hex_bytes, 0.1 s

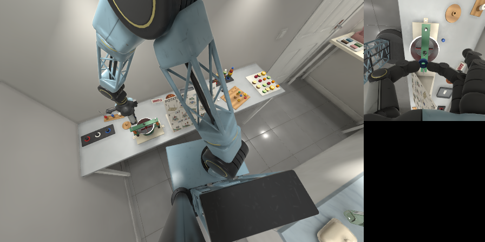R -311 694 380, 1 100 0, -40 1 92, 14, tips 0 -22 158, 30 95 176, 0 15 161, -30 94 177. Base. Camera 982, 0 89 45, 100 0 0

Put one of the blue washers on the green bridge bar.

8D680E8DB800800800FFF800800800800800800800800800800800800800800800
